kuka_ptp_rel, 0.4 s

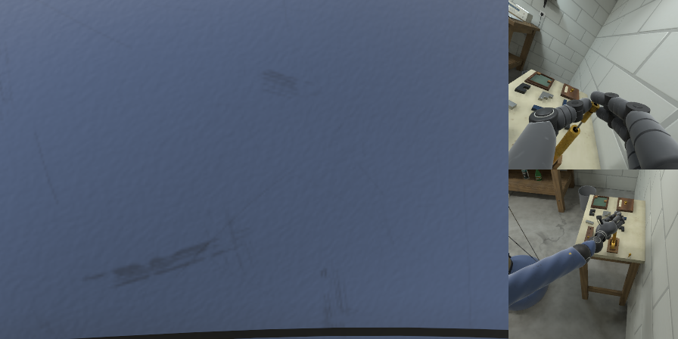R joints 79 55 -98 106 3 16 136, 851 -61 263, 37 92 -14, 83 -26 50, 2, tips 0 -14 176, 15 5 176, -15 16 179. Torso joints 679. Camera 188 -532 509, 74 54 -40, 56 -83 -7

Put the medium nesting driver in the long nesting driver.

PTP_REL {A1 -0.35, A2 -0.25, A3 -0.83, A4 -0.46, A5 0.90, A6 0.21, A7 -0.47}
GRIP(0.0)
SET_torso({t1 1.1})
